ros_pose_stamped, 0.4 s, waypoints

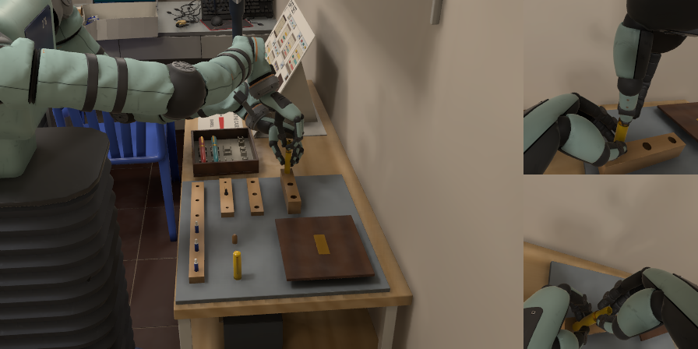R 553 43 109, 0 -1 -100, 74 -68 0, 2, tips 12 32 103, 20 48 105, 5 46 104. L 553 48 66, -1 -82 -57, -100 1 0, 6, tips 13 -30 104, 20 -49 106, 5 -48 106. Base. Camera 391 -1082 661, 8 87 -48, 100 -9 0
right_pose: {position: {x: 0.5526, y: 0.0431, z: 0.1091}, orientation: {x: 0.915, y: 0.403, z: -0.003, w: 0.003}}
right_gripper: {position: 0.0019}
right_thumb: {thumb_x: 0.0116, thumb_y: 0.0325, thumb_z: 0.1035}
right_index: {index_x: 0.0200, index_y: 0.0482, index_z: 0.1050}
right_middle: {middle_x: 0.0050, middle_y: 0.0458, middle_z: 0.1043}
left_pose: {position: {x: 0.5526, y: 0.0484, z: 0.0665}, orientation: {x: 0.626, y: -0.629, z: 0.325, w: 0.328}}
left_gripper: {position: 0.0062}
left_thumb: {thumb_x: 0.0127, thumb_y: -0.0300, thumb_z: 0.1039}
left_index: {index_x: 0.0199, index_y: -0.0495, index_z: 0.1060}
left_middle: {middle_x: 0.0055, middle_y: -0.0483, middle_z: 0.1055}
base: {forward: 0.0000, left: 0.0000, turn_left: 0.000}

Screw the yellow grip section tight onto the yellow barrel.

right_pose: {position: {x: 0.5525, y: 0.0434, z: 0.1093}, orientation: {x: 0.898, y: 0.440, z: -0.005, w: 0.003}}
right_gripper: {position: 0.0000}
right_thumb: {thumb_x: 0.0118, thumb_y: 0.0322, thumb_z: 0.1037}
right_index: {index_x: 0.0201, index_y: 0.0481, index_z: 0.1052}
right_middle: {middle_x: 0.0050, middle_y: 0.0458, middle_z: 0.1046}
left_pose: {position: {x: 0.5521, y: 0.0482, z: 0.0662}, orientation: {x: 0.626, y: -0.629, z: 0.325, w: 0.328}}
left_gripper: {position: 0.0040}
left_thumb: {thumb_x: 0.0128, thumb_y: -0.0299, thumb_z: 0.1038}
left_index: {index_x: 0.0199, index_y: -0.0494, index_z: 0.1060}
